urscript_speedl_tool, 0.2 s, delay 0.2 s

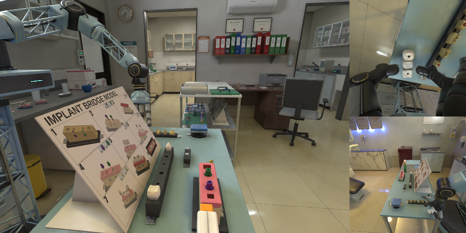R -181 328 959, 4 99 -15, 22 -16 -96, 38, tips 0 -32 157, 30 124 157, 0 29 160, -30 125 157. Camera 1224, 0 29 96, 100 1 0

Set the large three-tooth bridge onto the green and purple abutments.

speedl(in_tool([-0.001, 0.001, 0.010, 0.00, 0.00, 0.00]), a=5)
rq_move(191)
set_thumb([0.000, 0.000, 0.000])
set_index([0.000, 0.000, 0.000])
set_middle([0.000, 0.000, 0.000])
set_ring([0.000, 0.000, 0.000])
